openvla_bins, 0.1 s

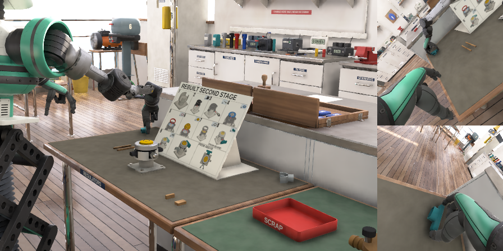R -190 16 2231, 0 98 20, -22 -20 96, 46, tips 15 6 124, 15 91 126, 6 44 67, -10 40 59, -21 40 54. L -530 -58 2016, -2 97 24, -88 10 -46, 92, tips 15 7 124, 24 -101 125, 6 -100 125, -10 -40 66, -21 -39 60. Base. Camera 545, 1 -97 -23

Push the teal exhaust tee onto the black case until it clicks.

128 126 128 128 128 128 83 128 128 128 128 128 128 128 128 127 128 128 128 128 128 128 128 128 128 128 128 128 247 128 128 128 128 128 128 128 128 128 128 128 128 128 128 128 128 128 128
